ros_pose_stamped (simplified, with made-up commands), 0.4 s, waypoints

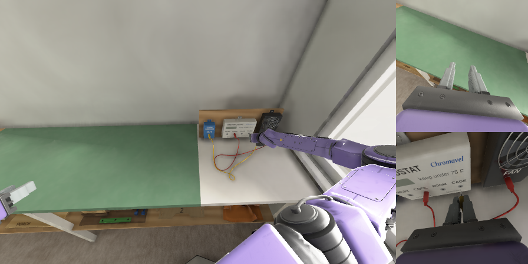R 494 -629 80, 66 -33 -67, -44 -90 0, 11. L 527 317 281, 84 -17 -52, -20 -98 0, 34. Base. Head -29 41. Camera 124 -41 658, 66 -36 -66, -48 -88 0
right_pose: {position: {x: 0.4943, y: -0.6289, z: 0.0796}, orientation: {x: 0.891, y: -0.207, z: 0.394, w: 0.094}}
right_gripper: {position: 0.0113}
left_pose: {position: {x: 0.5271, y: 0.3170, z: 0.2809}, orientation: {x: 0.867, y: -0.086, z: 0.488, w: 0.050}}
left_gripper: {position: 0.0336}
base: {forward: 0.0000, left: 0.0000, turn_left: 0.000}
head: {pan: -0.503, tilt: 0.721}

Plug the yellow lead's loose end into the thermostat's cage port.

right_pose: {position: {x: 0.5013, y: -0.6326, z: 0.0781}, orientation: {x: 0.891, y: -0.207, z: 0.394, w: 0.094}}
right_gripper: {position: 0.0000}
left_pose: {position: {x: 0.5271, y: 0.3169, z: 0.2810}, orientation: {x: 0.869, y: -0.085, z: 0.486, w: 0.049}}
base: {forward: 0.0002, left: 0.0000, turn_left: 0.000}
head: {pan: -0.501, tilt: 0.721}
